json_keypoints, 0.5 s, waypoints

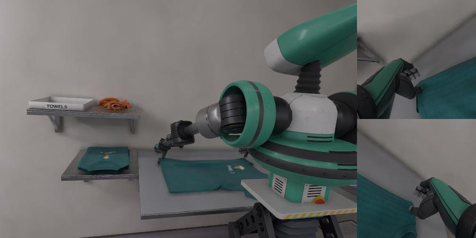R 712 -283 876, 27 0 -96, 96 1 27, 35, tips 15 22 124, 21 72 125, 4 72 125, -12 73 122, -28 75 109. L 731 306 858, 37 0 -93, -93 1 -37, 26, tips 15 -26 124, 21 -67 125, 4 -67 125, -13 -68 122, -28 -70 109. Base. Camera -484 514 1354, 95 -23 -19, -22 -97 9
{"right": {"points": [680.1, -282.3, 991.9, 685.8, -282.7, 868.9, 739.0, -282.4, 883.7], "thumb": [15.2, 21.9, 124.1], "index": [20.9, 72.2, 124.9], "middle": [3.9, 72.2, 125.1], "ring": [-12.5, 72.7, 122.0], "little": [-27.7, 74.7, 109.4]}, "left": {"points": [686.9, 306.6, 969.9, 709.9, 306.3, 850.0, 752.6, 306.0, 866.9], "thumb": [15.4, -26.4, 123.9], "index": [21.0, -67.3, 125.3], "middle": [3.8, -67.3, 125.2], "ring": [-12.7, -67.9, 121.8], "little": [-27.5, -69.8, 109.3]}, "base": [0.0, 0.0, 0.000]}

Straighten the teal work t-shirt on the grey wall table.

{"right": {"points": [679.8, -282.2, 997.6, 682.8, -282.3, 874.1, 739.6, -282.0, 889.4], "thumb": [15.2, 18.9, 124.1], "index": [20.9, 74.2, 124.9], "middle": [3.9, 74.2, 125.1], "ring": [-12.5, 74.8, 122.0], "little": [-27.7, 76.8, 109.4]}, "left": {"points": [686.0, 304.2, 977.6, 705.6, 304.2, 856.5, 753.1, 303.4, 874.8], "thumb": [15.4, -22.4, 123.9], "index": [21.0, -70.3, 125.3], "middle": [3.8, -71.3, 125.2], "ring": [-12.6, -70.9, 121.8], "little": [-27.5, -73.8, 109.3]}, "base": [0.2, 0.0, 0.000]}
